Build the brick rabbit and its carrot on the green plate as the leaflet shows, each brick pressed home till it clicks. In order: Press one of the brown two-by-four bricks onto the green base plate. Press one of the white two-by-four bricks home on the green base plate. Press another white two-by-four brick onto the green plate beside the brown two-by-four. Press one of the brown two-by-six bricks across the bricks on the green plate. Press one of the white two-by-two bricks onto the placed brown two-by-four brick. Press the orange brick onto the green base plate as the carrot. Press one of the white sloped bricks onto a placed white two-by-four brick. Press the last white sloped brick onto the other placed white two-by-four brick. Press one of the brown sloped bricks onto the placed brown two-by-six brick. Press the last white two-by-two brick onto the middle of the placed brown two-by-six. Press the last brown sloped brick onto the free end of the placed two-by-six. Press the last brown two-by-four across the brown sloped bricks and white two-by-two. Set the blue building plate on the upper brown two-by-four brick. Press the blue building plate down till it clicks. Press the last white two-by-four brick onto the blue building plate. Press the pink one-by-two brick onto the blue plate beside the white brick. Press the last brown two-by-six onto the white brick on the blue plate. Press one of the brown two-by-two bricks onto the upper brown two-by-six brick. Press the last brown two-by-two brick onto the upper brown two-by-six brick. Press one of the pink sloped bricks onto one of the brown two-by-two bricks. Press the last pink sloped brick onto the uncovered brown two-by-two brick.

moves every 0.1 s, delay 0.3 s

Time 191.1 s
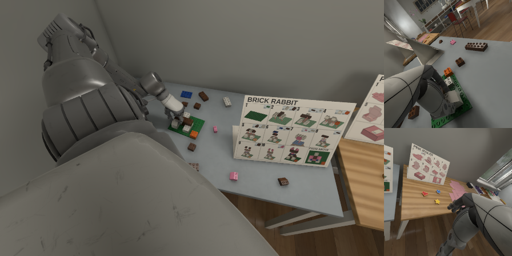C555 R663598228500600500583500556103t509490633i525612635m507613635r489613631e610602153 L478675383500600500408500540014t515472634i516430635m507452567r489453560e417559360 E555555

Lt500501500i500499500
hold
L499501499t500501500
Li500500499
Lt500503500i500498500
Lt499505500i500494500m500501504r500502503
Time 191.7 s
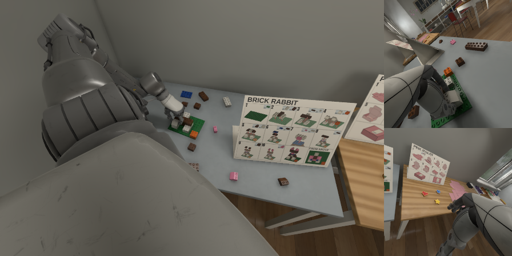C555 R663598228500600500583500556103t509490633i525612635m507613635r489613631e609601152 L478675383500600500408500540017t515474634i516428635m507452567r489453560e417559360 E555555

Li500493501m500501506r500503507
Lt500502500m500500506r500503507
Lm500500507r500501506
Lm500500506r500500504
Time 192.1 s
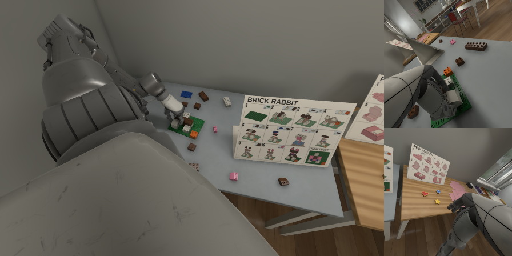C555 R663598228500600500583500556103t509490633i525612635m507613635r489613631e610601152 L478675383500600500408500540023t514477634i516424635m507452570r489454562e417559360 E555555

L500498499m500501505r500500503
hold
L500497499
L500495499
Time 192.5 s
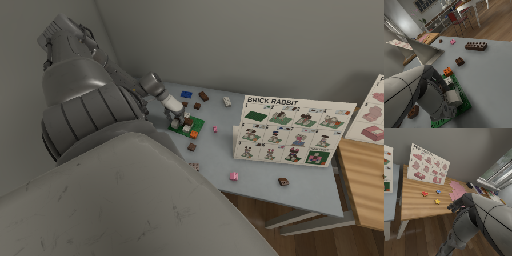C555 R663598228500600500583500556103t509490633i525612635m507613635r489613631e609602152 L478675383500600500408500540026t514478634i516420635m507453578r489456570e417559360 E555555

L499491499
L499485499
L498480498500499500500
L492479499500496500500
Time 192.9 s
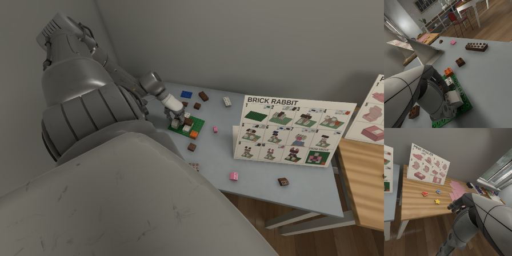C555 R663598228500600500583500556103t509490633i525612635m507613635r489613631e610602152 L478674383500600500408500540025t514478634i516420636m507453580r489456571e417558360 E555555

L485483498500492500500
L475489498500487499500
L468495498500483499500
L463499498501481500500
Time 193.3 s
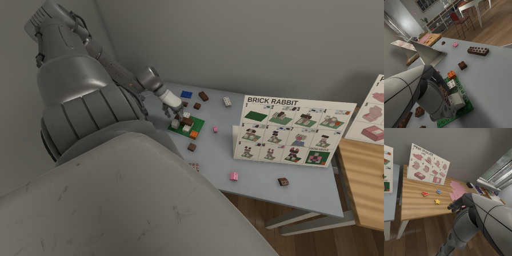C555 R663598228500600500583500556103t509490633i525612635m507613635r489613631e609602152 L475666383500600500406500535025t514478634i516420636m507453580r489456571e413549359 E555555

L463501498501480500500e475493481
Re500498500 L462501498501480500500e474497477
L462502498500480500500e472500475
L464504498500481501500e474504475
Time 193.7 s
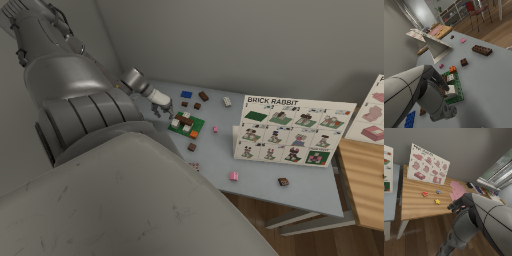C555 R663598228500600500583500556103t509490633i525612635m507613635r489613631e610602152 L463665383500600500401500514025t514478634i516420636m507453580r489456571e408544354 E555555

L468507498501483501500e476508475
L477511498501487500500
L485514499501492500500
L493513500501496500500
